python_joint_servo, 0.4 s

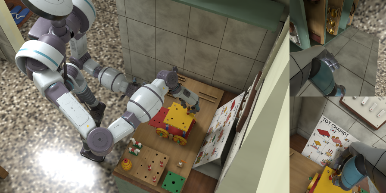R joints 84 34 -77 104 40 -87 75, 741 -50 1089, 3 -1 -100, 99 -14 3, 22, tips 22 37 153, 34 79 155, 9 80 154. L joints -4 2 -17 107 132 100 156, 332 275 711, -44 83 -34, -71 -9 70, 56, tips 22 -19 153, 30 -96 155, 6 -96 154. Torso joints 556. Base. Camera 834 -949 2585, -19 50 -84, 95 31 -3
right.servo_j([1.465, 0.585, -1.349, 1.810, 0.706, -1.515, 1.307])
right.gripper.move(0.022)
right.move_thumb(0.022, 0.037, 0.153)
right.move_index(0.034, 0.079, 0.155)
right.move_middle(0.009, 0.080, 0.154)
left.servo_j([-0.069, 0.042, -0.292, 1.861, 2.311, 1.737, 2.728])
left.gripper.move(0.056)
left.move_thumb(0.022, -0.019, 0.153)
left.move_index(0.030, -0.096, 0.155)
left.move_middle(0.006, -0.096, 0.154)
torso.move(0.556)
base.move(0.000, 0.000, 0.000)

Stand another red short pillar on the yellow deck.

right.servo_j([1.507, 0.609, -1.327, 1.834, 0.759, -1.546, 1.287])
right.gripper.move(0.021)
right.move_index(0.034, 0.078, 0.154)
right.move_middle(0.009, 0.078, 0.154)
left.servo_j([-0.070, 0.042, -0.293, 1.859, 2.310, 1.737, 2.728])
left.move_thumb(0.022, -0.020, 0.153)
